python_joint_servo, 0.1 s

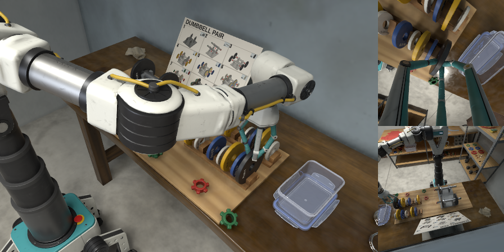R joints 64 74 -71 68 -94 80 -97, 501 -581 135, 0 0 -100, 0 -100 0, 4, tips 0 -16 198, 2 4 198, -3 4 198. Torso joints 405. Base. Camera -70 -881 797, 53 53 -66, 71 -71 0
arm.servo_j([1.113, 1.300, -1.246, 1.189, -1.641, 1.401, -1.697])
arm.gripper.move(0.004)
arm.move_thumb(0.000, -0.016, 0.198)
arm.move_index(0.002, 0.004, 0.198)
arm.move_middle(-0.003, 0.004, 0.198)
torso.move(0.405)
base.move(0.000, 0.000, 0.000)

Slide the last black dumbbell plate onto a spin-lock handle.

arm.servo_j([1.116, 1.302, -1.244, 1.190, -1.641, 1.405, -1.697])
arm.gripper.move(0.065)
arm.move_thumb(0.000, 0.023, 0.180)
arm.move_index(-0.041, -0.024, 0.166)
arm.move_middle(0.040, -0.023, 0.167)
